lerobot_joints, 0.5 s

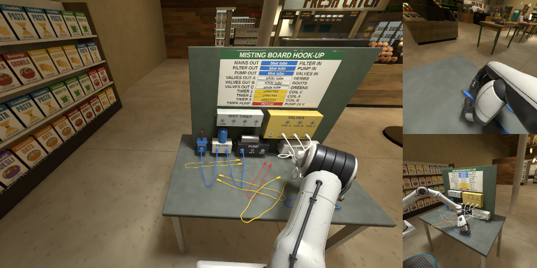R joints 34 51 83 -76 65 144, 546 -535 807, 26 -39 -88, -83 -55 0, 15, tips 24 41 154, 24 93 157, 9 62 105, -14 57 94, -30 55 85. Torso joints 502. Base. Camera 29 158 1584, 80 3 -59, 4 -100 0
{"j1.pos": 33.5, "j2.pos": 51.1, "j3.pos": 82.7, "j4.pos": -76.0, "j5.pos": 64.9, "j6.pos": 143.9, "grip.pos": 11, "thumb_x.pos": 24.2, "thumb_y.pos": 40.7, "thumb_z.pos": 154.3, "index_x.pos": 24.2, "index_y.pos": 92.9, "index_z.pos": 156.6, "middle_x.pos": 8.8, "middle_y.pos": 61.7, "middle_z.pos": 105.2, "ring_x.pos": -13.9, "ring_y.pos": 57.4, "ring_z.pos": 93.7, "little_x.pos": -30.4, "little_y.pos": 55.4, "little_z.pos": 84.6, "t1.pos": 502.3, "forward.pos": 0.0, "left.pos": 0.0, "turn_left.pos": 0.0}

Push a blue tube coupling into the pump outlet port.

{"j1.pos": 35.1, "j2.pos": 52.4, "j3.pos": 84.5, "j4.pos": -78.7, "j5.pos": 58.3, "j6.pos": 146.7, "grip.pos": 12, "thumb_x.pos": 24.3, "thumb_y.pos": 40.7, "thumb_z.pos": 154.3, "index_x.pos": 23.8, "index_y.pos": 93.0, "index_z.pos": 156.5, "middle_x.pos": 8.8, "middle_y.pos": 61.7, "middle_z.pos": 105.3, "ring_x.pos": -14.0, "ring_y.pos": 57.7, "ring_z.pos": 93.0, "little_x.pos": -30.1, "little_y.pos": 55.5, "little_z.pos": 84.7, "t1.pos": 502.3, "forward.pos": 0.1, "left.pos": 0.0, "turn_left.pos": 0.0}
